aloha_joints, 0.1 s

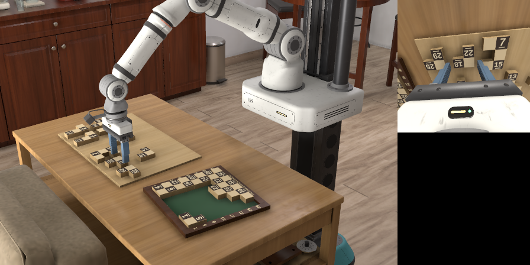R joints 7 55 81 0 44 -7, 686 -82 45, -1 0 -100, -1 -100 0, 64. Torso joints 562. Base. Camera 1389 1277 835, -54 -72 -43, -80 60 -2
[0.130, 0.962, 1.419, -0.003, 0.766, -0.114, 0.59, 0.562, 0.000, 0.000, 0.000]

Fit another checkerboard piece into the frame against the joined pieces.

[0.129, 0.981, 1.415, -0.003, 0.750, -0.113, 0.59, 0.562, 0.000, 0.000, 0.000]
